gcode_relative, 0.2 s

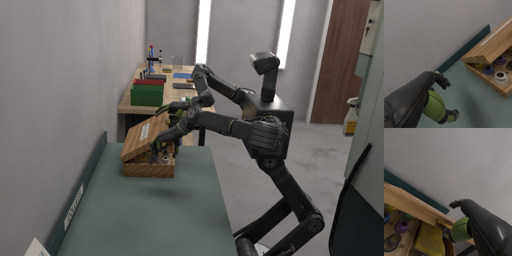R 475 -86 216, 42 -11 -90, 89 -16 43, 65, tips 16 36 124, 22 114 121, 10 117 123, -10 42 58, -21 41 53. L 487 237 190, 7 -8 -99, -98 18 -8, 60, tips 15 -9 124, 23 -84 125, 6 -84 125, -10 -40 66, -22 -40 59. Base. Camera 496 1540 792, -8 -93 -35, -100 6 7

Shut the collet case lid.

T1 G91 G1 X-6.7 Y0.5 Z-11.3 A-0.1 B-0.5 C-0.5 S62.6
